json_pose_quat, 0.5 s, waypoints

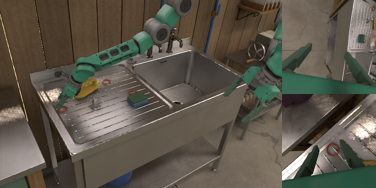R 400 -724 46, 19 -55 -82, -94 -34 0, 63. L 478 38 283, -2 -41 -91, -75 -60 29, 104. Base. Camera 1244 -138 800, -80 -18 -57, -26 96 6
{"right": {"position": [0.400, -0.724, 0.046], "rotation": [0.176, 0.779, -0.548, 0.248], "gripper": 0.063}, "left": {"position": [0.478, 0.038, 0.283], "rotation": [0.196, 0.891, -0.403, 0.076], "gripper": 0.104}, "base": [0.000, 0.000, 0.000]}

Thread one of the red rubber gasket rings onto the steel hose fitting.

{"right": {"position": [0.394, -0.722, 0.014], "rotation": [0.176, 0.780, -0.547, 0.248], "gripper": 0.064}}
